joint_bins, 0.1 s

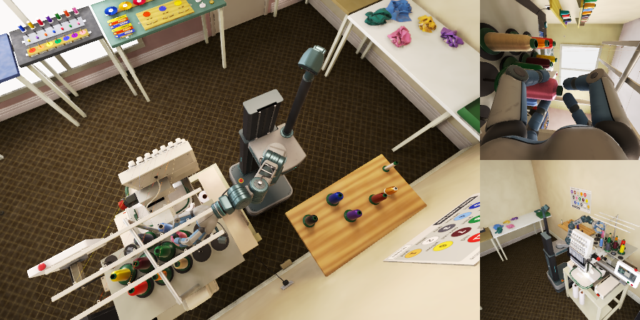R joints 46 9 6 60 36 31 29, 330 -641 476, 8 -98 -18, -68 -18 71, 41, tips 0 -39 157, 21 0 151, 0 21 152, -40 0 157. Torso joints 590. Base. Camera 480 -475 1338, -33 18 -93, 45 89 1

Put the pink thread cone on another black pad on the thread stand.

129 128 127 133 127 128 131 41 128 128 128 128 128 128 128 128 128 128 128 128 128 128 128 128
